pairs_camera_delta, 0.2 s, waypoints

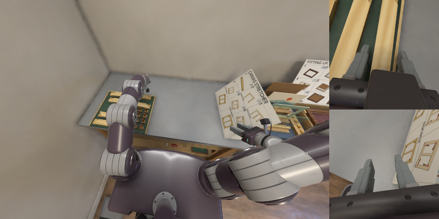R 405 101 623, -28 -26 92, 93 -30 20, 40. L -290 -139 916, -70 32 64, 13 -82 55, 56. Base. Camera 738, 0 -56 -83

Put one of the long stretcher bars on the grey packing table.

R: position x=+0 y=+0 z=+0 | L: position x=-5 y=+8 z=+12 rotation rx=+0.0 ry=+0.0 rz=+0.0 | base forward=+0 left=+0 turn_left=+0.0
